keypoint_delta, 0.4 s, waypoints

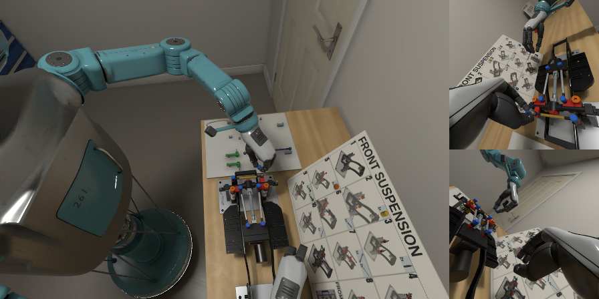R 127 587 79, 36 82 43, 32 -55 78, 12, tips 15 33 124, 21 60 125, 4 60 125. L 67 584 326, 2 100 -2, -74 3 67, 0, tips 15 -36 125, 16 -58 125, 7 -44 66. Base. Camera 732, -5 83 55, 100 6 0

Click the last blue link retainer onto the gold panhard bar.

R500500501500497504498502497t500500499i500500500m500500500 L508516491504500498504500498t501494498i501507498m500500498 B501500500
